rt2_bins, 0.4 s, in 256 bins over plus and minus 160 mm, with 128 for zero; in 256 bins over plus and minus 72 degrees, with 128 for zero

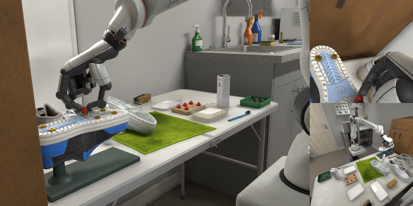R 555 323 858, 2 3 -100, 79 61 3, 2, tips 25 50 155, 26 82 157, 9 64 89, -14 61 80, -32 60 72. Base. Camera -112 767 1072, 66 -71 -24, -74 -67 -3

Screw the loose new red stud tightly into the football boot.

0 127 127 128 128 128 98 254 128 128 128 128 128 128 128 128 128 128 128 128 128 128 128 128 128 128
